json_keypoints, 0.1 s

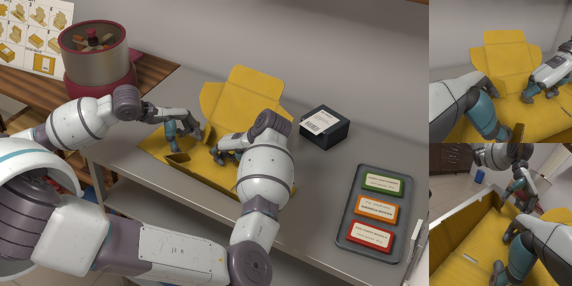R 731 -148 2, 1 3 -100, -6 100 3, 33, tips 25 20 132, 24 93 135, 9 54 93. L 705 1 45, 2 -50 -87, -100 -4 0, 54, tips 21 -7 153, 21 -109 155, 8 -54 91. Base. Camera -144 -808 1085, 58 48 -66, 63 -78 -2
{"right": {"points": [729.7, -151.6, 122.0, 732.3, -174.3, 1.2, 729.3, -121.0, 2.9], "thumb": [25.2, 20.0, 132.3], "index": [24.3, 93.1, 135.1], "middle": [8.9, 54.3, 92.9]}, "left": {"points": [702.4, 60.8, 149.5, 668.1, -0.4, 45.3, 741.9, 2.4, 45.5], "thumb": [21.0, -7.3, 153.2], "index": [21.4, -108.8, 155.1], "middle": [8.4, -54.2, 91.3]}, "base": [0.0, 0.0, 0.000]}

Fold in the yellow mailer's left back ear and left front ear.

{"right": {"points": [729.1, -152.1, 99.7, 730.8, -180.8, -21.3, 727.4, -115.6, -19.1], "thumb": [28.0, 13.0, 132.3], "index": [21.5, 104.4, 139.1], "middle": [8.9, 54.4, 92.6]}, "left": {"points": [704.8, 86.5, 149.5, 666.9, 25.1, 45.5, 746.9, 28.2, 45.4], "thumb": [21.0, -2.3, 153.2], "index": [21.5, -112.4, 155.0], "middle": [8.3, -54.2, 93.3]}}
